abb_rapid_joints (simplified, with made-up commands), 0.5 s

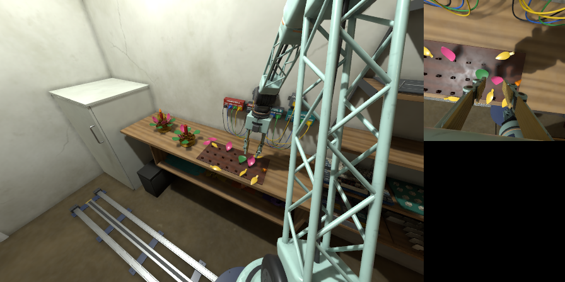R joints 26 28 119 2 36 21, 593 -268 116, -3 4 -100, -75 -66 0, 52. Torso joints 18. Base. Head -20 37. Camera 61 180 682, 75 -27 -60, -34 -94 0
MoveAbsJ [26.1,27.6,119.0,2.0,35.9,21.0], v10, fine, tool0;
g_MoveTo 52.4;
Set_torso [17.9];
Set_base [0.0,0.0,0.0];
Set_head [-19.7,36.7];

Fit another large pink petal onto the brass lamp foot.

MoveAbsJ [26.3,29.3,120.0,0.4,33.7,22.2], v60, fine, tool0;
Set_base [-0.1,0.0,0.0];
